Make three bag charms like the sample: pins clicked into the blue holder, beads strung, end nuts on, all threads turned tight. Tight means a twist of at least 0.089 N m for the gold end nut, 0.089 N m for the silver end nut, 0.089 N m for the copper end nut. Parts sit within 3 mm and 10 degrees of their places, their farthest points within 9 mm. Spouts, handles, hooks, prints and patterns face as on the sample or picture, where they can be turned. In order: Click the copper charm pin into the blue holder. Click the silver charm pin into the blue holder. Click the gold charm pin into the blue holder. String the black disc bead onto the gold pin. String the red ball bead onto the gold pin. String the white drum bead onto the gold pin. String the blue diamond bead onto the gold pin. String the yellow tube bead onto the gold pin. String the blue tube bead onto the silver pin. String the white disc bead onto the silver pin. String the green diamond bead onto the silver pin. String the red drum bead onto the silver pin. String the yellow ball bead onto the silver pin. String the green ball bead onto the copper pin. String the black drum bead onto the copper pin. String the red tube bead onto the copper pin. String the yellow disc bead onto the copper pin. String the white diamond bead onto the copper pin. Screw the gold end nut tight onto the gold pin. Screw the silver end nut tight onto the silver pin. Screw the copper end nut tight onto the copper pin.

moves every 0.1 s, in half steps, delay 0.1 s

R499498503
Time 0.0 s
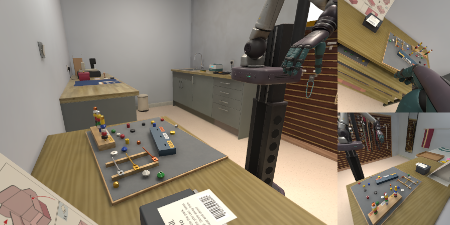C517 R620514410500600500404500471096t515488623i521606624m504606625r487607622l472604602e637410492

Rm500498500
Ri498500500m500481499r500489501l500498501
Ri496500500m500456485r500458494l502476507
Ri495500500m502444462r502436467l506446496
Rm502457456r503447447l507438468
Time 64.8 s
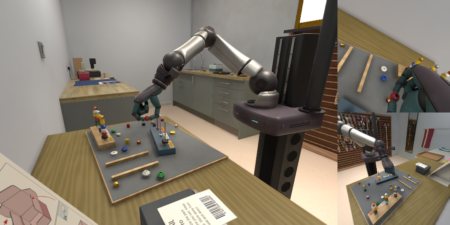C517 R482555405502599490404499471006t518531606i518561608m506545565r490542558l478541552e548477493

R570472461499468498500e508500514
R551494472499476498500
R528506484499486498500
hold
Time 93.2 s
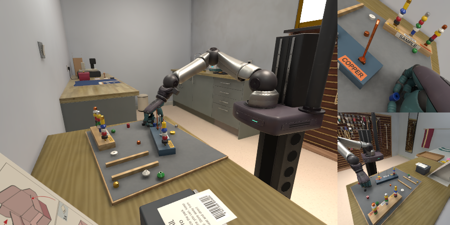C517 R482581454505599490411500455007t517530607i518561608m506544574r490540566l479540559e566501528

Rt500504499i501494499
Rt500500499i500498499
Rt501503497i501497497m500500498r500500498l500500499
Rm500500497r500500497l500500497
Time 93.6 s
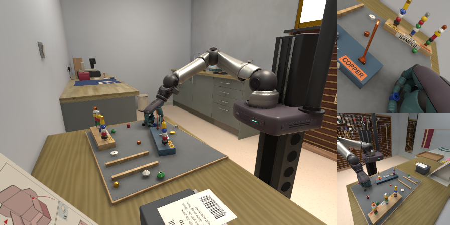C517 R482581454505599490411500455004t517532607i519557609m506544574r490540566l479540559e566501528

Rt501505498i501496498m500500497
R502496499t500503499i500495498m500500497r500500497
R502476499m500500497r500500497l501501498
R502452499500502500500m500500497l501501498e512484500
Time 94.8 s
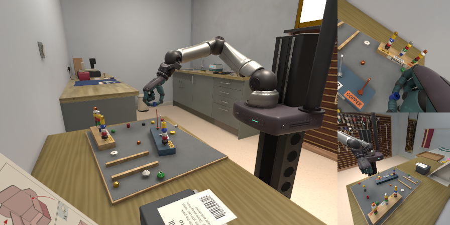C517 R484552444504599490408500460003t518533607i518558608m506545565r490541558l479542552e570485521

R531482379500506500500e466442423
R529492388e464452424
R523508414500504500500e470466439
R516518443e476480456
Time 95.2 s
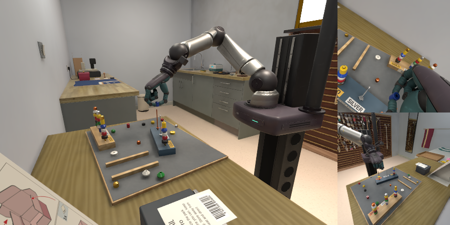C517 R489547423504599490407500463003t518533607i518558608m506545564r490542557l478542552e565474508

R509518472
R506510490
hold
hold
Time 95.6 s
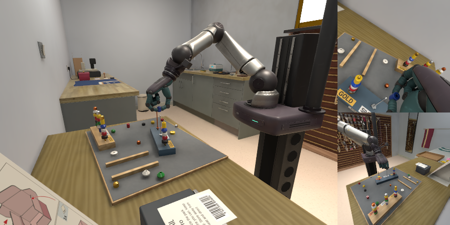C517 R491550416504599490407500464003t518533607i518558608m506545564r490542557l478542552e561472503

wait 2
R505502493
R507506487
R508506486
R507506492
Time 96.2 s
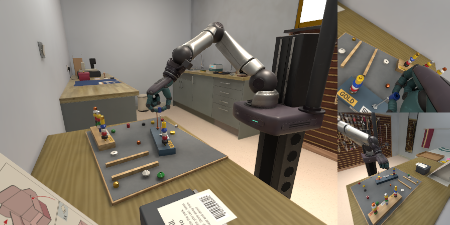C517 R491551414504599490407500464003t518533607i518558608m506545564r490542557l478542552e561471502

R504508495
R502510499
R500512500
R501516502
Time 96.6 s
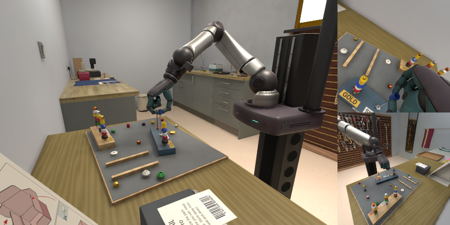C517 R492552413504599490407500464003t518533607i518558608m506545564r490542557l478542552e560471501

R503532501
R503548501e481512495
R503560501e475518493
R503564501e473520492
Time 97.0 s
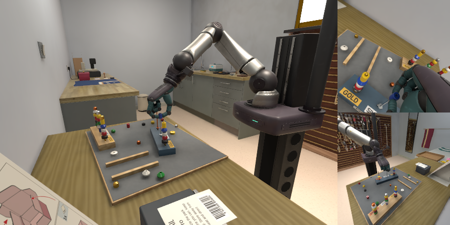C517 R492558413504599490407500464003t518533607i518558608m506545564r490542557l478542552e558472500

R503564501e472520491
R501560502e472520491
R501546502e476518495
R501530502
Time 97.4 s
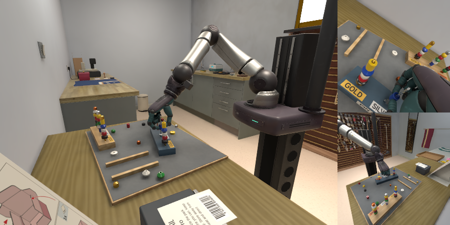C517 R492569413504599490407500464003t518533607i518558608m506545564r490542557l478542552e553476498

Rt499502499i501494497r500501500
hold
hold
Ri501496498
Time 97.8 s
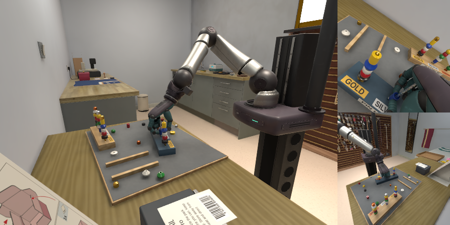C517 R491573414504599490407500464003t517533607i518558608m506545564r490542557l479542552e552477498

R503492501t500501499i500498499
R502468499t500499500i500501500
R502438499t500496500i499503500
R502406499t500494500i499505500e542468509
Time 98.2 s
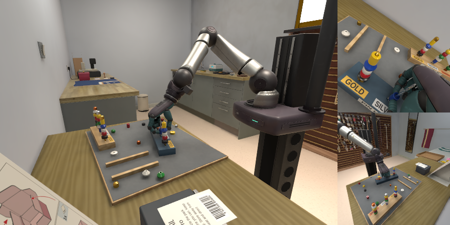C517 R492571414504599490407500464004t517533607i518558609m506545564r490542557l479542552e552476498

R498388497500498500500t499487499i498517499m500499504r500500502l500499502e541476516
R474400482500486500500t499490500i498514499m500500506r500500504l501497503e505510518
R445426464500472500500i499509499m500500506r500500504l500499503e460546511
R416472448500464500500t500499500m500500506r500501504e417582496
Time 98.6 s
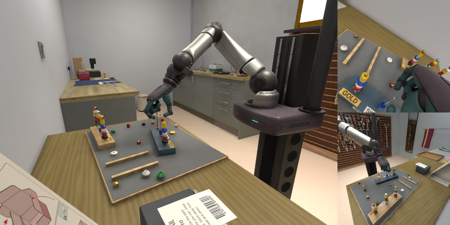C517 R490554413504599491407500463022t516521606i517572608m506544568r490542559l478540554e558472500

R401508441500460500500r500498504l500500502
R397536439500460500500m500499503r500498504
R397548439498460501500r500498503l500500502
R402558443498460501500m500500501l500500502e408622439
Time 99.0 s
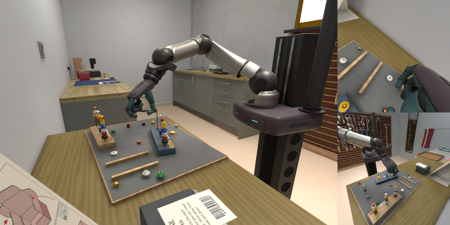C517 R474553403507599492418501442024t516520606i516574608m506544573r490541564l478540556e542488497

R407566444499460503500e420624430
R421580453501460502500e434620427
R435586461501464502500l501500501e450606427
R459580475499470503500e469584449
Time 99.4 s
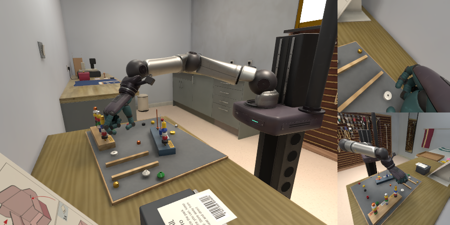C517 R457564393509599493435501424023t516520606i516574608m506544574r490540566l478540558e528509485

R479564487499478503500e481562467
R494538497499486503500l500499501
hold
hold
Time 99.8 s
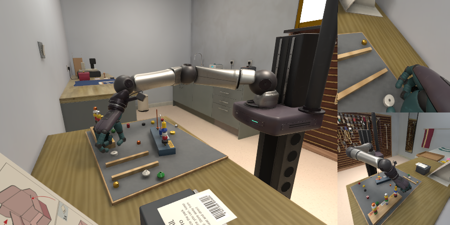C517 R452576390509599494447500415023t516520606i516574608m506544574r490540566l479539559e523521478

hold
R502512499t501505500i501495500
R502526499
R502530499i501495500
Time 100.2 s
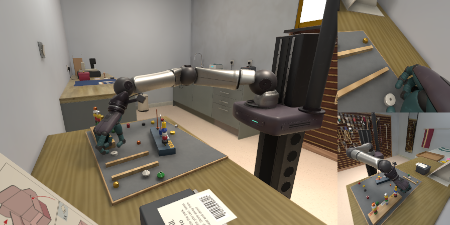C517 R452578390509599495448500415020t517522606i517571608m506544574r490540566l478539560e523522478

R500520500t500502500i500495500
R501510502t500501500i500495500
Rt500501500i500495500
R503500501t500503500i500495500
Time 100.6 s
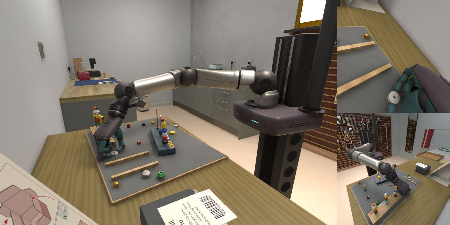C517 R451582390509599494448500415014t517526606i517565608m506544574r490540566l478539560e523524478

Rt500504500i500495500
Rt500504500i500495500
Rt500500499i500499499
Rt501502498i501497498m500500498r500500498l500501498
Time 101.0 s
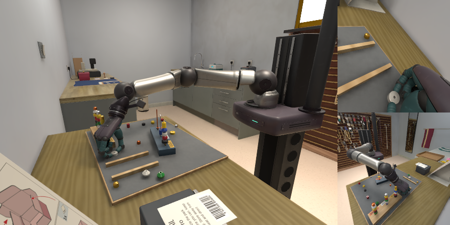C517 R451582389509599494448500415010t517528607i518562609m506544574r490540566l478539560e523524478

Rm500500497r500500497l501500497
Rt501504499i501496498m500500497l501501497
R503494501t499503499m500500497r500500497l501501497
R503478501500502500500m500500497r500500497
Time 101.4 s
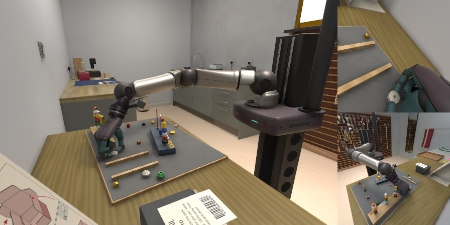C517 R452582390509599494448500415009t518529606i518562608m506544571r490540563l479539557e523524478

R504456503500506500500m500500497l500500498
R518432511500516500500m500500497r500500497l500500498e510454522
R534416524500526500500
R555414540500536500500m500500497r500501498l500501498
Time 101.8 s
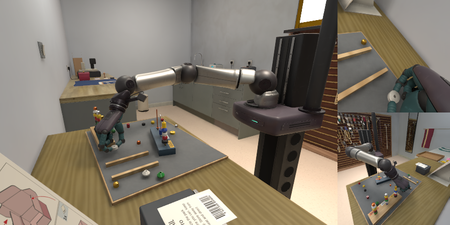C517 R453574390509599494443500418009t518530606i518563608m506544568r490540560l479540554e524520479

R571422549500538500500
R584434556500540500500e567390570
R591440559499540498500m500501499r500501499e576390563
R592444561499540498500e585390553
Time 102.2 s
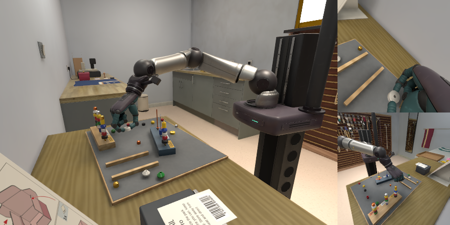C517 R465561399506600492426500433009t518530606i518563608m506544565r490541559l478541553e533502492

R592444561499540498500e592390542
R588450559500538500500e595396530
R583460554502536499500e591408520
R566482543501530497500
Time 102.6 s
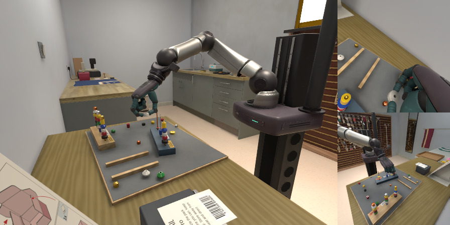C517 R480551409504599490412499453009t518530606i518563608m506545565r490542558l478541553e549482500

R547504531501522497500
R523510517499512498500
R511506508
R504500503500502500500
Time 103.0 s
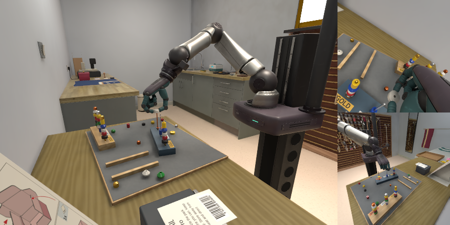C517 R488551414504599490407500464009t518530606i518563608m506545565r490542558l478541553e559472501

hold
hold
R516502496
R527506494
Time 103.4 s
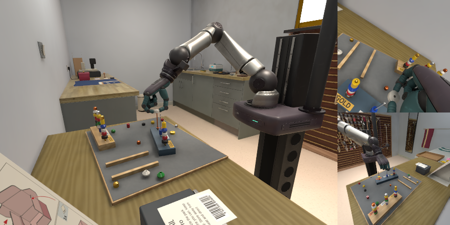C517 R488551414504599490406500465009t518530606i518563608m506545565r490542558l478541553e559472501

R528506493
R519506496
R508508498
R504510500
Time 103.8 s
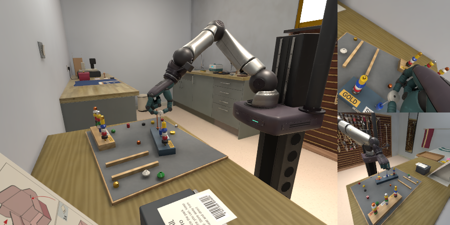C517 R492553413504599490406500465009t518530606i518563608m506545565r490542558l478541553e561470500

R503512501
R503514501
R503526501
R503536501e485512497
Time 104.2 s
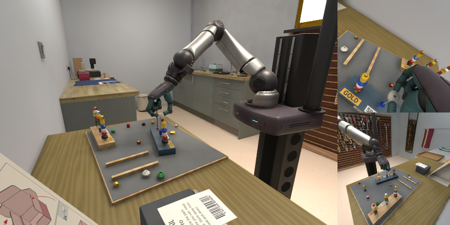C517 R492555413504599490406500465009t518530606i518563608m506545565r490542558l478541553e560470499

R501544502
R501546502
R500546500
R501544502
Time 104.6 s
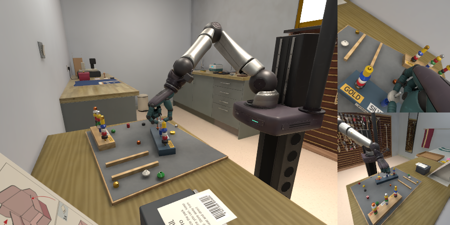C517 R492563413504599490407500465009t517530606i518563608m506545565r490542558l478541553e558472499

R503534501
R503522501
R503510501
hold
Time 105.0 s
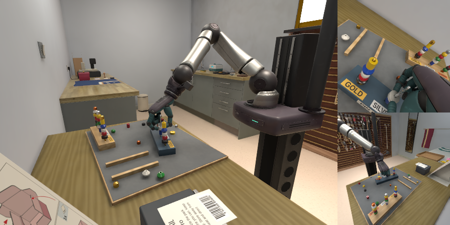C517 R492569414504599490406500465009t517530606i518563608m506545565r490542558l478541553e555473497

hold
R502500499
hold
Rt500501500r500501499
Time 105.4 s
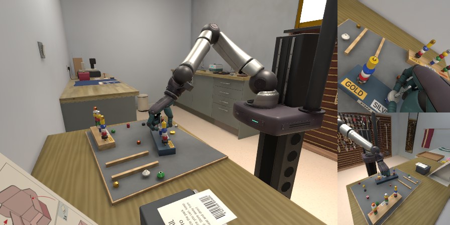C517 R492569414504599490406500465009t517530606i518563608m506545565r490542558l478541553e555474497

R501496502i500499500r500501500
R501492502t500499500i500501500r500499500
R502468499t500497500i500504500r500499500e511494508
R503442498t499494500i499505500e522486511
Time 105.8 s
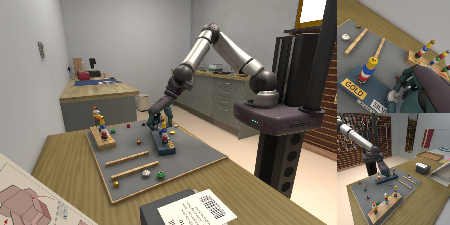C517 R492568414504599490407500465010t518529607i518564608m506545565r490542558l478541553e555473497

R504410495500496500500t499490500i499509500m500499504r500500503l500499502e532482516
R504396486501490502500t499494500i499507500m500499507r500500504l501498503e530486517
R504410454503476501500m500499507r500499503l500499505
R506440416504466503500i500501500m500500505r500500502
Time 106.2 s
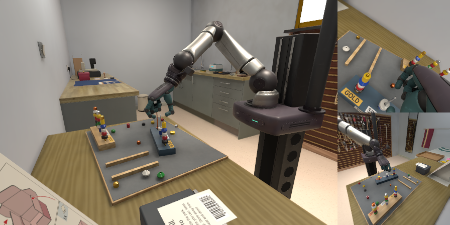C517 R492553412503599491408500461023t517520607i517573608m506544570r491541561l479539555e559471499

R505478390505458502500t500501500m500500503r500500502l500500503
R505502378504456503500m500500502e419544445
R506518375504456503500r499500502l500500502e415554438
R507524377502458503500r499500502l500500501e417558430
